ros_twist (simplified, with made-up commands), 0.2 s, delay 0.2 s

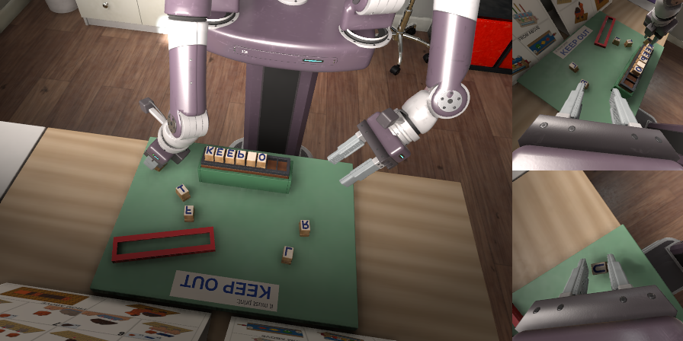R 385 -271 58, -20 -48 -85, -92 38 0, 37. L 443 143 181, 31 -66 -69, -90 -43 0, 48. Base. Camera 899 -1 765, -59 -3 -81, -13 99 5

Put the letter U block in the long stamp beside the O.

right_twist: {linear: {x: 0.000, y: 0.000, z: 0.000}, angular: {x: 0.00, y: 0.00, z: 0.00}}
right_gripper: {position: 0.037}
left_twist: {linear: {x: 0.000, y: 0.000, z: 0.000}, angular: {x: 0.00, y: 0.00, z: 0.00}}
left_gripper: {position: 0.048}
cmd_vel: {linear: {x: 0.000, y: 0.000}, angular: {z: 0.00}}
